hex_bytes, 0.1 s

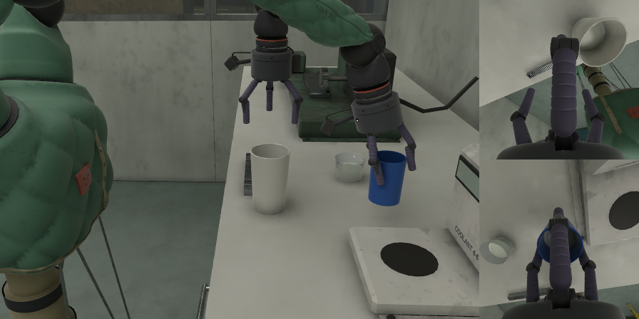R 285 364 759, 30 95 -7, 28 -16 -95, 67. L 63 306 894, 0 100 0, -4 0 -100, 102. Camera 476, 0 41 91, 100 1 0

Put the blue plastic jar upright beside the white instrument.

8048008048008008007DB80080080080080080000D
